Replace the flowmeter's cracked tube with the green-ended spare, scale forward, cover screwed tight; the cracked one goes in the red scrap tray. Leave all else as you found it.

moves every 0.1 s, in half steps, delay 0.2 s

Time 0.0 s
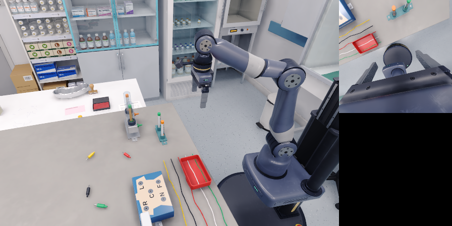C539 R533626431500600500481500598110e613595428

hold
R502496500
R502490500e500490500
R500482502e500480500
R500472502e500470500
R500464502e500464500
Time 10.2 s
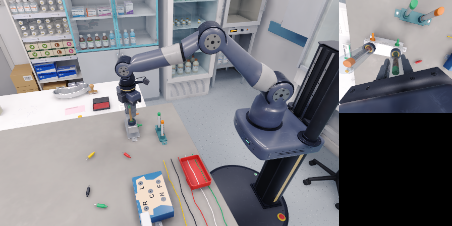C539 R460655441500600500580500439032e540566442

R504498499500378500500
R506498499500378500500
R506498499500378498500
R506498499500380498500
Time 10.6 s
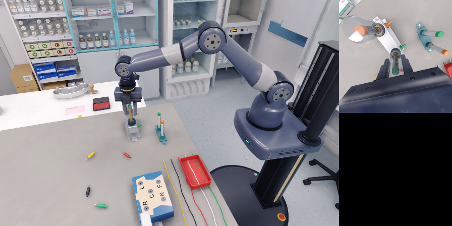C539 R460654441500600500597500522032e540566442

R508498498500378498500
R508498498500380498500
R508498500500378498500
R508498500500380498500
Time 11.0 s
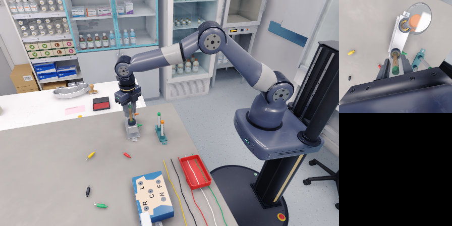C539 R460654441500600500543500590032e540566442

R508498500500380500500
R508498500500378500500
R509498502500380500500
R509498502502380500500
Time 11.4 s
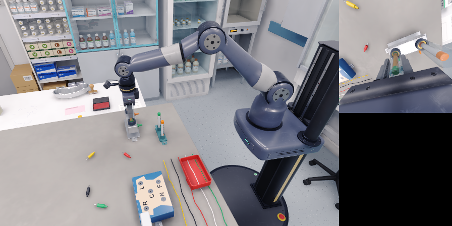C539 R460654440500600500456500590032e540566442

R507498503502380500500
R507498503502380500500
R507498503502378500500
R507498503502378500500
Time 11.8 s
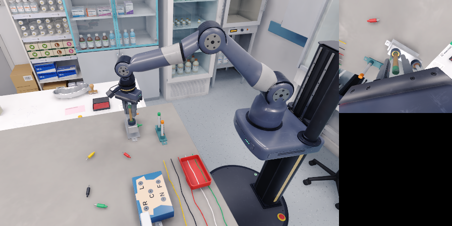C539 R460654440500600499403500523032e540566442

R505498503502380500500
R505498503500380500500
R505498503500388500510
R505498503500430500500
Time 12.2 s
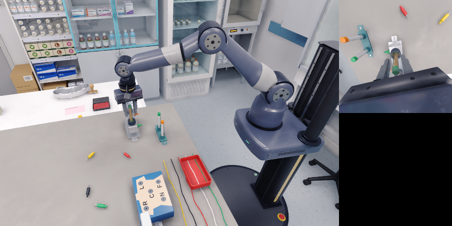C539 R460654440500600499422500437032e540566442

R502498502500474500500
hold
R500498502500508502500
R502498502500550502500
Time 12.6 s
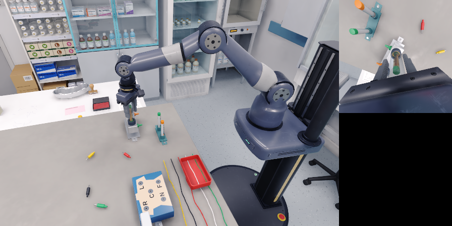C539 R461654440501600500455500411042e540566442

R502498502500594500500
R502498500500616500500
R502498500500618500500
R502498500500618500500
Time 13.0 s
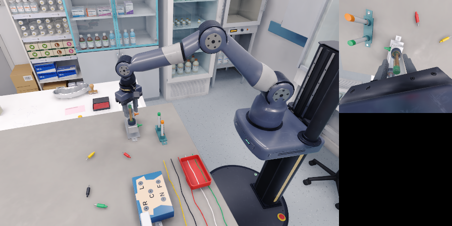C539 R461654441500600500419500442042e540566442

R502500502500618500500
R502500502500620500500
R502498502500620500500
R502498500500616500500
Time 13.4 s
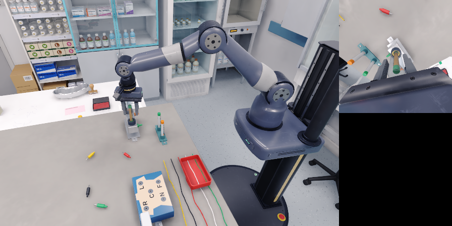C539 R461654440500600500404500527042e540566442

R502498500500618500500
R502498502500618500500
R502498502500618500500
R500498502500620500500
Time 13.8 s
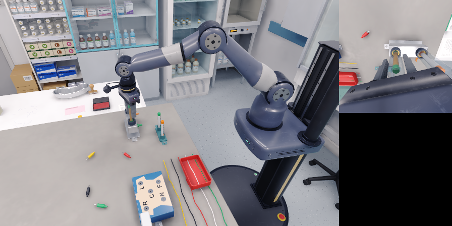C539 R461654440500600500460500592042e540566442

R500498500500618502500
R502500500500618502500
R502498500498618500500
R502498502498618500500
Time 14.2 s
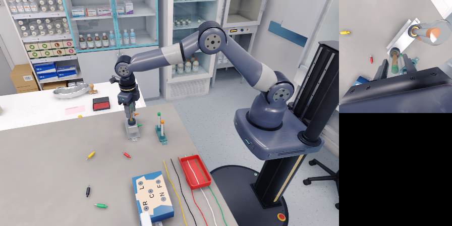C539 R461654440500600500548500588042e540566442

R502498502500618500500
R502498502500618500500
R502500500500618500500
R502500502500620500500
